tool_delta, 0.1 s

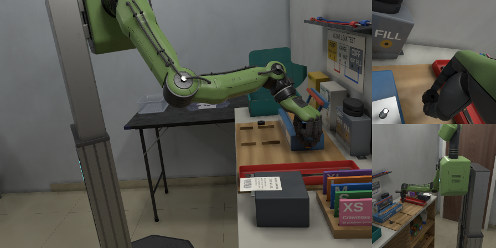R 314 392 898, 1 100 -3, 61 -3 -79, 12, tips 15 27 124, 15 64 125, 6 44 68, -10 40 60. Base. Camera 1317, -4 31 95, 99 12 0

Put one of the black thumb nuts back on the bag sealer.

R519480465499499492488t501515496i502487495m500500497r500501498 B500500500
